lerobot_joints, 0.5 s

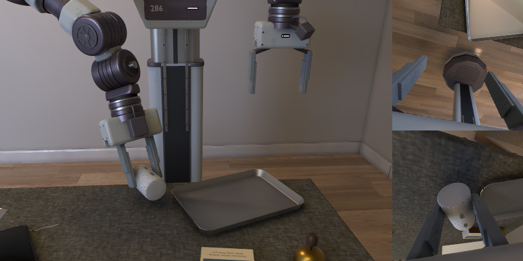R joints 85 22 -116 87 -42 -13 124, 591 -72 44, 30 23 -93, -49 87 6, 44. L joints 106 40 -108 114 -78 8 163, 466 218 204, 0 0 -100, 0 -100 0, 104. Torso joints 724. Camera 1214 -17 388, -93 7 -35, 7 100 0
{"right_j1.pos": 85.4, "right_j2.pos": 22.2, "right_j3.pos": -116.1, "right_j4.pos": 87.5, "right_j5.pos": -42.0, "right_j6.pos": -13.4, "right_j7.pos": 123.8, "right_grip.pos": 43, "left_j1.pos": 106.2, "left_j2.pos": 39.6, "left_j3.pos": -107.7, "left_j4.pos": 114.0, "left_j5.pos": -78.3, "left_j6.pos": 8.3, "left_j7.pos": 163.4, "left_grip.pos": 100, "t1.pos": 724.4}

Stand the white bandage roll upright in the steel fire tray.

{"right_j1.pos": 93.2, "right_j2.pos": 9.4, "right_j3.pos": -123.0, "right_j4.pos": 89.1, "right_j5.pos": -51.9, "right_j6.pos": -18.6, "right_j7.pos": 113.7, "right_grip.pos": 35, "left_j1.pos": 106.1, "left_j2.pos": 39.6, "left_j3.pos": -107.8, "left_j4.pos": 114.0, "left_j5.pos": -78.2, "left_j6.pos": 8.1, "left_j7.pos": 163.4, "left_grip.pos": 100, "t1.pos": 725.7}
